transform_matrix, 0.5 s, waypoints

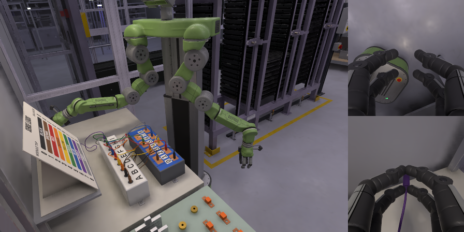R 580 -548 979, 61 -66 -44, -73 -68 -1, 0, tips 19 -6 146, 18 5 146, -18 9 147, -18 -9 146. L 4 489 670, 0 1 -100, 89 47 0, 24, tips 18 20 146, 18 -20 147, -18 -20 147, -18 20 147. Base. Camera 1040 661 1586, -73 -48 -49, -52 85 -6
right matrix: 0.294 -0.733 0.613 0.580 -0.325 -0.680 -0.658 -0.548 0.899 -0.006 -0.438 0.979; gripper: 0.000; thumb: 0.019 -0.006 0.146; index: 0.018 0.005 0.146; middle: -0.018 0.009 0.147; ring: -0.018 -0.009 0.146
left matrix: -0.465 0.885 -0.001 0.004 0.885 0.465 0.008 0.489 0.007 0.003 -1.000 0.670; gripper: 0.024; thumb: 0.018 0.020 0.146; index: 0.018 -0.020 0.147; middle: -0.018 -0.020 0.147; ring: -0.018 0.020 0.147
base: 0.000 0.000 0.000

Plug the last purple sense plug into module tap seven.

right matrix: 0.602 -0.338 0.723 0.588 -0.217 -0.941 -0.259 -0.512 0.768 -0.001 -0.640 1.010; thumb: 0.019 0.003 0.142; index: 0.018 -0.008 0.139; middle: -0.018 -0.006 0.140; ring: -0.018 0.004 0.140
left matrix: -0.465 0.885 -0.001 0.004 0.885 0.465 0.008 0.489 0.007 0.003 -1.000 0.669; gripper: 0.023; ring: -0.018 0.019 0.147
